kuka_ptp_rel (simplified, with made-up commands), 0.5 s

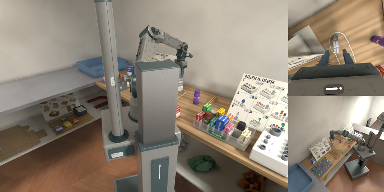R joints 16 57 -48 75 43 66 11, 519 -420 952, 0 -1 -100, -98 -19 0, 44. Torso joints 555. Base. Camera -677 177 1450, 86 -21 -46, -25 -97 -2

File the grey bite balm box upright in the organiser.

PTP_REL {A1 0.59, A2 4.20, A3 1.14, A4 0.82, A5 3.33, A6 -3.95, A7 -1.99}
